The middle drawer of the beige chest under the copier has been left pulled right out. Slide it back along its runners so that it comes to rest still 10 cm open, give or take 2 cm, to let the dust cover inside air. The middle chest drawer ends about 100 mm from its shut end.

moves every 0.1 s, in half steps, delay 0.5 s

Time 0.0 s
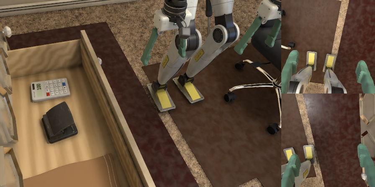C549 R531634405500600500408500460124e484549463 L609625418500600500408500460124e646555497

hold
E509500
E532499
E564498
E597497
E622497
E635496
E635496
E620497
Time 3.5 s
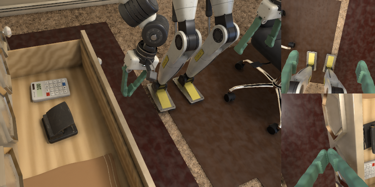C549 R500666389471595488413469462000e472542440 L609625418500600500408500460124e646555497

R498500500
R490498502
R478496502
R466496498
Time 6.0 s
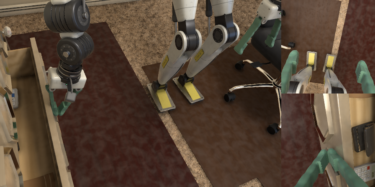C549 R447669368470594486414467462000e465534426 L609625418500600500408500460124e646555497

R576470532500500500540
R580458534500500500540
R574450530500500500540
R564450526502500500540
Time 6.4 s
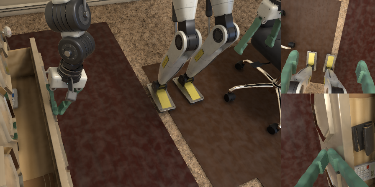C549 R449668369469594486414466462000e465533427 L609625418500600500408500460124e646555497

R550452520502502500540
R534464514500500500540
R518476508500500500540
R508490502500500500535
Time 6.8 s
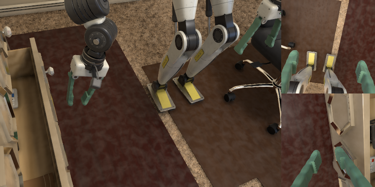C549 R465660376469594486414465462038e459531433 L609625418500600500408500460124e646555497

hold
hold
R500500500
hold
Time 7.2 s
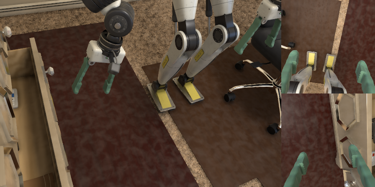C549 R474651380468594486414465462096e455529437 L609625418500600500408500460124e646555497

hold
hold
hold
hold
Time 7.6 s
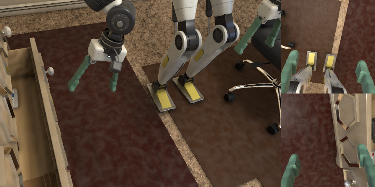C549 R475650380468594486414465462124e455529437 L609625418500600500408500460124e646555497

hold
hold
hold
hold
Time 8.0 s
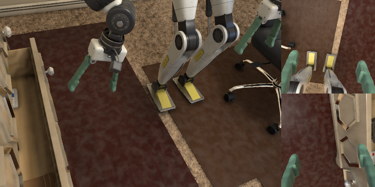C549 R475650380469594486414465462124e455529437 L609625418500600500408500460124e646555497

hold
hold
hold
hold
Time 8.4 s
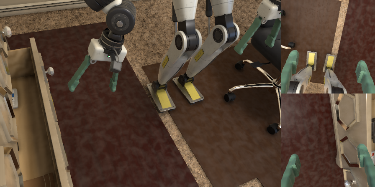C549 R475650380469594486414465462124e455529437 L609625418500600500408500460124e646555497

done
